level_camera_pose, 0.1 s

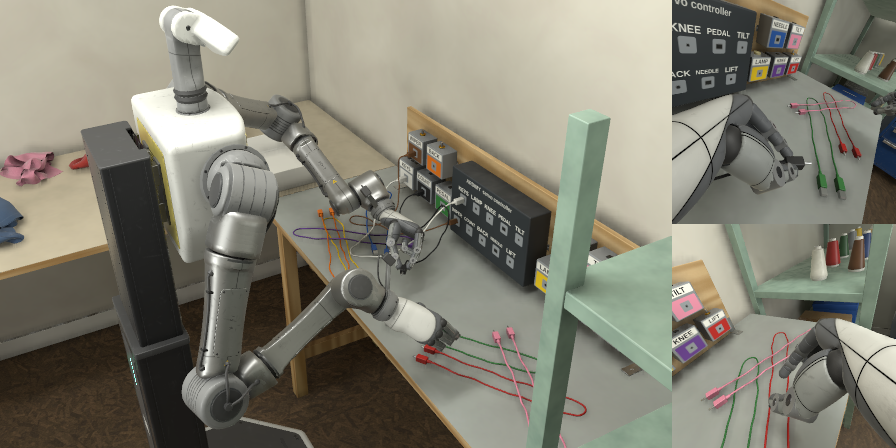R 188 994 1200, 53 71 46, 66 0 -75, 12, tips 15 30 134, 16 71 136, 7 47 80, -11 44 71. L 125 1025 1494, -12 63 -76, -99 0 15, 1, tips 16 -37 134, 19 -61 135, 7 -48 68, -11 -46 60. Base. Camera 1916, -2 52 86, 100 4 0
R547749550553571546566500425012t500500500i500500500m500500500r500500500 L531756624488563424401500515001t500500500i500500500m500500500r500500500 B500500500

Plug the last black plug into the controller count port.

R547749550554571546566499425012t500499500 L532754626501563423400499498000t505464482i506536479r500500499
